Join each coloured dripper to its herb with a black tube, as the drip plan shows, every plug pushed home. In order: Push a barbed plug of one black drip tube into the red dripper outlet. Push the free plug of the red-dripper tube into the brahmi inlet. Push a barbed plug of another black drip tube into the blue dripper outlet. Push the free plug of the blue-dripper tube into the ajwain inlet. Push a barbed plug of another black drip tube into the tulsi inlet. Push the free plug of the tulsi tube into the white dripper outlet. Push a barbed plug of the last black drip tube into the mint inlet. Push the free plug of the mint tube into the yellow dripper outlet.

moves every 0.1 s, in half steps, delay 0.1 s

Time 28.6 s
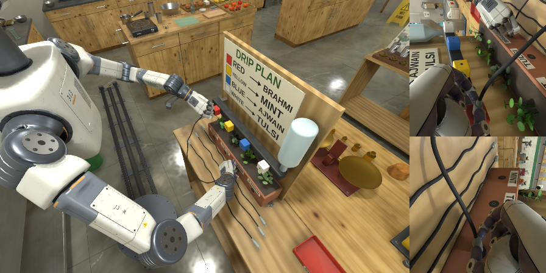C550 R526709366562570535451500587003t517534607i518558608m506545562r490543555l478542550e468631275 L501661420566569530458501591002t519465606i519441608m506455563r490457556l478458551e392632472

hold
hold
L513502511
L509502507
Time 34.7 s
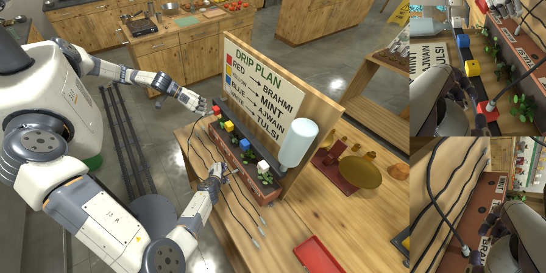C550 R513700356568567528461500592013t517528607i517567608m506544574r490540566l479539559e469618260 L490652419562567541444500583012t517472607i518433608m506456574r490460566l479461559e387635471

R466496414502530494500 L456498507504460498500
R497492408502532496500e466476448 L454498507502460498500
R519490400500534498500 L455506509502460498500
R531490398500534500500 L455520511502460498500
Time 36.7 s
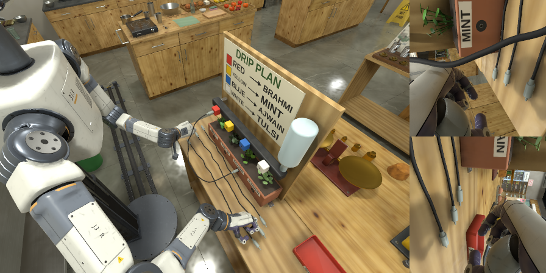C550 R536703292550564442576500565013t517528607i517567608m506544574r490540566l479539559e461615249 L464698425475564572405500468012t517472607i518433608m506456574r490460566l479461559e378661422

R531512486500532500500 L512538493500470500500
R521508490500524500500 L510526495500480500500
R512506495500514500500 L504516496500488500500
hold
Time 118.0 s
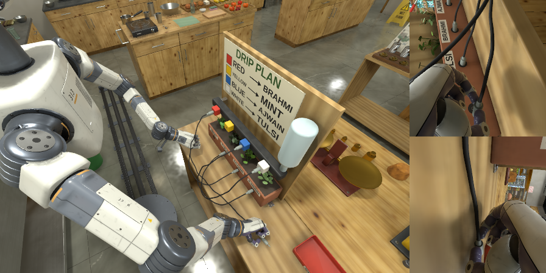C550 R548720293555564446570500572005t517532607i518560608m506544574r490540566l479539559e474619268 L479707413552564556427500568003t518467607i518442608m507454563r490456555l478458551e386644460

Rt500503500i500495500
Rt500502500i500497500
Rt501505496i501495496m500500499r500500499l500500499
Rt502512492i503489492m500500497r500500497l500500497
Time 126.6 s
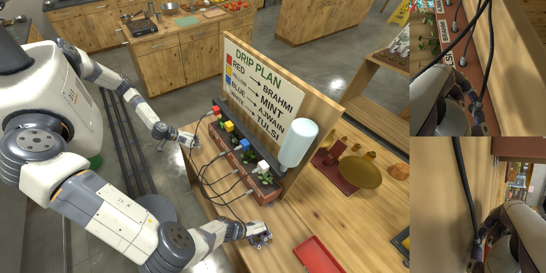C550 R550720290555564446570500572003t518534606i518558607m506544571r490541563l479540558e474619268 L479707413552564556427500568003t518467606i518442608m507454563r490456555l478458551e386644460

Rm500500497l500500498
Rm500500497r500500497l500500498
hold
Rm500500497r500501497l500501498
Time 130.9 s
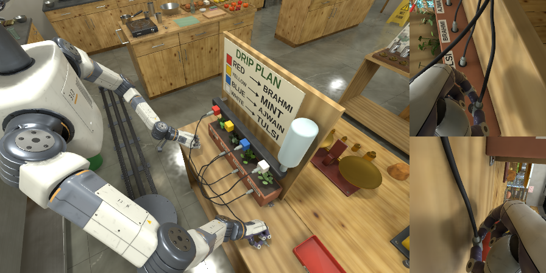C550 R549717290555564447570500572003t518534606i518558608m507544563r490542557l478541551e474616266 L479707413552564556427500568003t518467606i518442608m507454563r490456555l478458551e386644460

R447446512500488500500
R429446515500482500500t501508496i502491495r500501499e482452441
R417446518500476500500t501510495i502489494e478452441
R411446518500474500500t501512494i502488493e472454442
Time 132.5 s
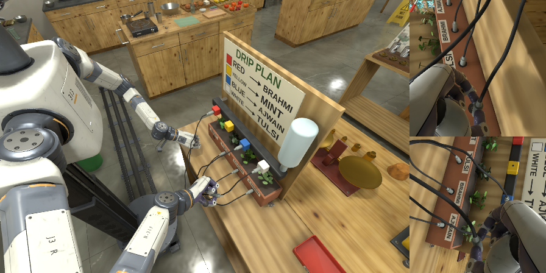C550 R503665320577564494507501600003t518534607i518558608m507545563r490543556l478542551e453586232 L479707413552564556427500568003t518467607i518442608m507454563r490456555l478458551e386644460

R474460588500470500500t501511494i502489493m500501499l500501500
R477468596500470502500t500508496i501492495
R477470598500472502500
R479472598500472500500e569494561
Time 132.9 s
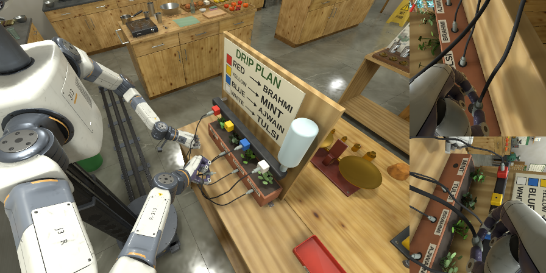C550 R498657338576564510487500599003t518534607i518558608m507546562r490543556l478542551e460585237 L479707413552564556427500568003t518467607i518442608m507454563r490456555l478458551e386644460

R479472598500472500500t501508496e571484565
R487476595500474500500
R497484590500478500500
R508492588500480500500 L502502502500502500500
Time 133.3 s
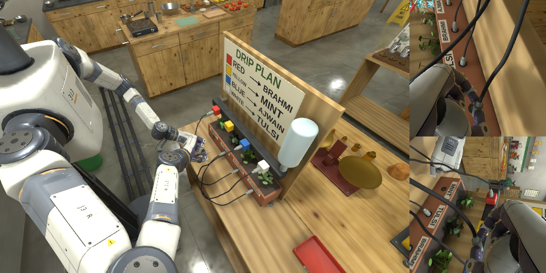C550 R494652358573564523470501595003t518533607i518558608m507546562r490543556l478542551e473583249 L479707413552564556427500568003t518467607i518442608m507454563r490456555l478458551e386644460

R520498583500484502500 L506502502500506500500
R526502578502488502500 L512502503500514500500
R528504576502488500500 L520504505500522500500
R527508574500488500500 L529506508500530500500
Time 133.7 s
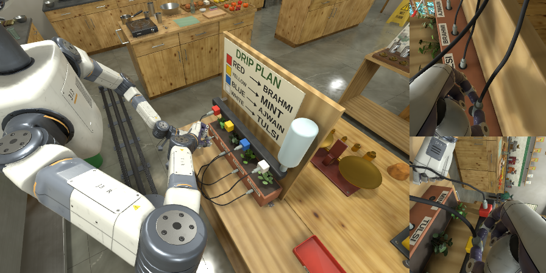C550 R498652375570564531460500592003t518533607i518558608m507546562r490543556l478542551e484582264 L481707413556564553431500572003t518467607i518442608m507454563r490456555l478458551e387643461

R529510570500490500500m500500501l501499500 L533508510500534500500
R530514558500492502500t501509495i502491495 L535508512498532502500t500492496i502510494
R529522540498492504500t501508496i502492496 L535506512498528504500t500490495i502512493
R528526526498494504500 L537504513496522504500t500492496i502510494
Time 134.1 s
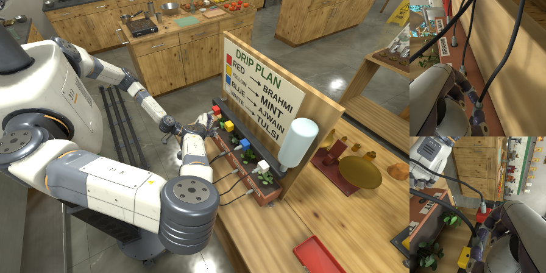C550 R504654388567565535454500589003t518533607i519558608m507546563r490543556l478542551e489582277 L488709414565565540448500585003t518467607i518442608m507454563r490456555l478458551e391639465

R527530516498496504500t500508496i501492495 L533504516496514504500i502509495
R521526511498496504500 L527502514496508506500
R517520507498498504500 L521500511
R508512505 L513500507498502502500
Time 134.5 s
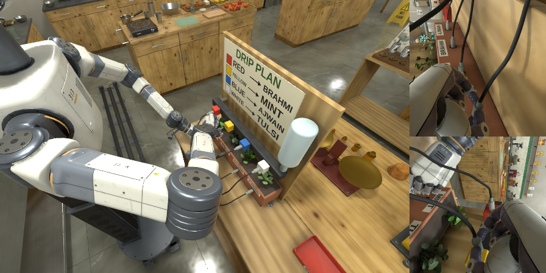C550 R509660391564567536451500587003t518533607i518558608m507546563r490543556l478542551e491583282 L494709417566568532456500590003t517467607i519442608m507454563r490456555l478458551e397634467

L504502502498502502500
hold
L500498500
hold
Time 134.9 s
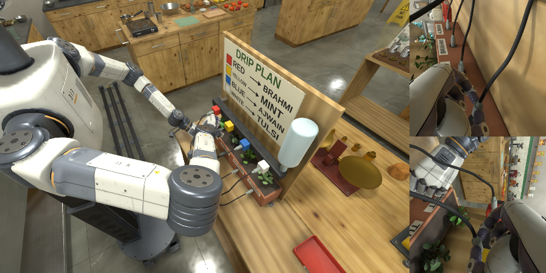C550 R509661392564568536451500587003t518533607i518558608m507546563r490543556l478542551e491584284 L495710417566569531457500590003t517467607i519442608m507454563r490456555l478458551e399633468

hold
R506500504496498504500 L506500504498498502500
R512498505496498506500 L512500505496496506500
R519496509496500506500 L517498507
R517500507 L517498509
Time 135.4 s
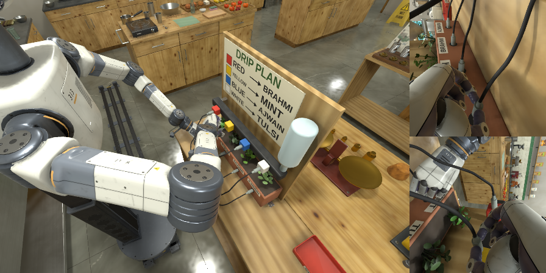C550 R510661392562570535450500587003t518533607i518558608m507546563r490543556l478542551e492582285 L496710418564570531456501590003t517467607i519442608m507454563r490456555l478458551e401632468

R515500507 L513500507
R510500503 L509500507
R508498503t501510495i502490495 Lt500491495i502510494
Rt501512494i502489494 L506500506t500489494i502512493
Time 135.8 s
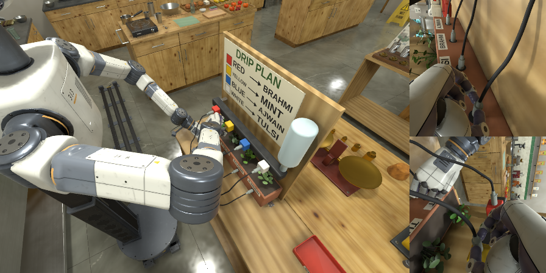C550 R513661393561571535451500587003t518533607i518558608m507546563r490543556l478542551e492580288 L498709419563571531455501590003t517467607i519442608m507454563r490456555l478458551e403631468

Rt501513493i503487493 Lt501487493i502513492
Rt501515491i503486491 Lt501485492i502515491
Rt501517490i504484490 Lt501483491i503516490
Lt501483490i502517489
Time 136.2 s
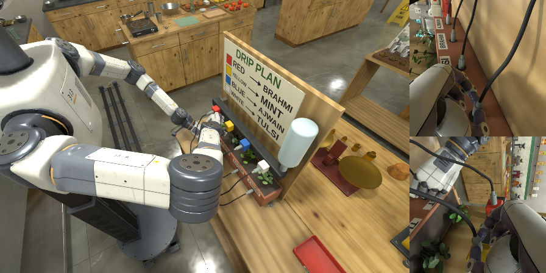C550 R513661393561571535451500587003t519533606i518558608m507546563r490543556l478542551e492580288 L498709419563571531456501590003t518467606i520442608m507454563r490456555l478458551e403631468

Li502517489
hold
Rt501518489i504483489
Rt503526482i506476482
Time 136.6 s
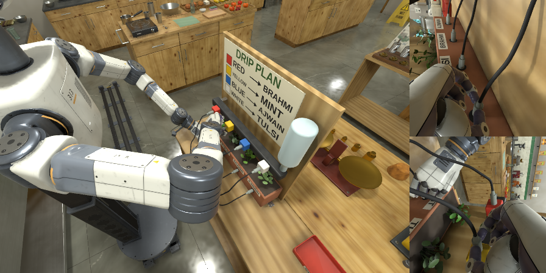C550 R513660393561571535451500587003t519533606i518558608m507546563r490543556l478542551e492580288 L498709419563571531456501590003t517467607i519442608m507454563r490456555l478458551e403631468

R508502501t503527480i506475480
R510502503t503528480i507474480
Rt502528479
R512500503i506474479
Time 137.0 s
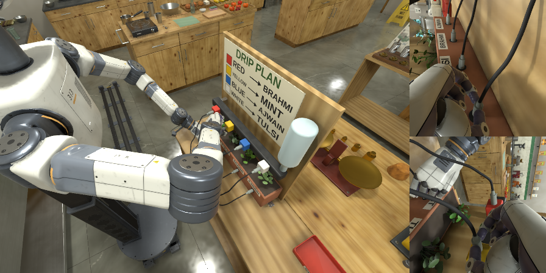C550 R513661393561571535451500587003t519534607i518558608m507546563r490543556l478542551e492580288 L498709419563571531456501590003t517467607i519442608m507454563r490456555l478458551e403631468

R516500505
R518500505
R516502505
R518500505
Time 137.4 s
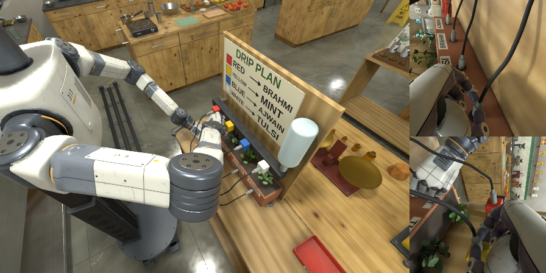C550 R514660393561571535450500587003t519534607i519558608m507546563r490543556l478542551e493579288 L498709419563571531456501590003t517467607i519442608m507454563r490456555l478458551e403631468

R521500507
R523500506
R525502506
R527502508
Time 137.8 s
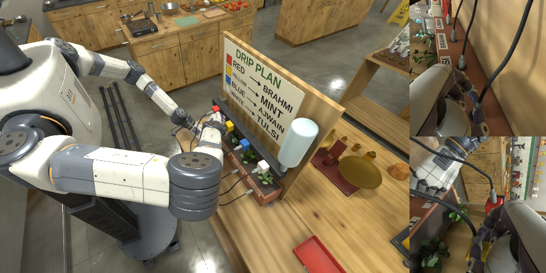C550 R514660393561571535450500587003t519534607i519558608m507546563r490543556l478542551e493579289 L498709419563571531455500590003t517467607i519442608m507454563r490456555l478458551e403631468

R529500508
R531500510
R529502510
R527500508
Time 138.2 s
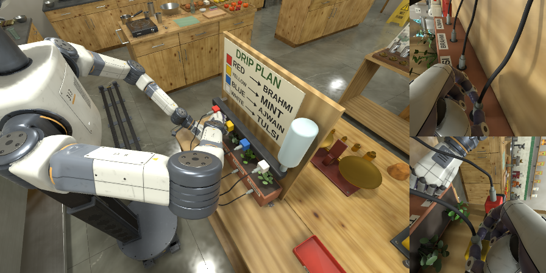C550 R515660394561571535450500587003t520535606i519558608m507546563r490543556l478542551e493579290 L498709419563571531456501590003t517467607i519442608m507454563r490456555l478458551e403631468

hold
R521500507
R510500503
R508500503
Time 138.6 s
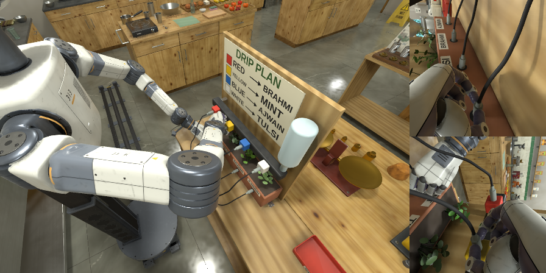C550 R515660394561571535450500587003t520535606i519559608m507546563r490543556l478542551e493579290 L498709419564571531455501590003t517467607i519442608m507454563r490456555l478458551e403631468

hold
R508500503
hold
hold
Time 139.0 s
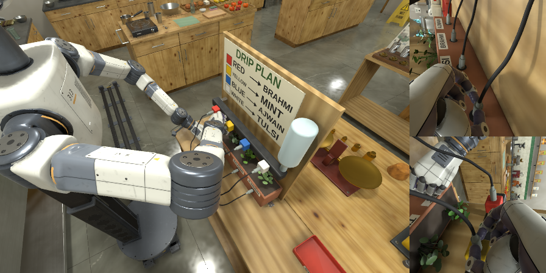C550 R515660394561571535451500587003t520535606i519558608m507546563r490543556l478542551e493579289 L498709419563571531455501590003t517467607i519442608m507454563r490456555l478458551e403631468

L506502506t503479487i504519486
L508502505t504473481i505524480
L509502507i506525480
L511502509t504471479i506526479
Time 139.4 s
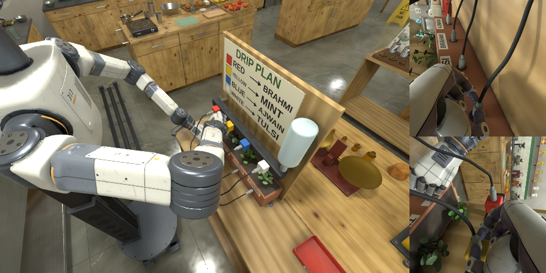C550 R515660394561571535451500587003t520535606i519558608m507546563r490543556l478542551e493579289 L498709419563571531456501590003t518467607i519442608m507454563r490456555l478458551e403631468

L511502511
L513502511
L513502511
L513502513
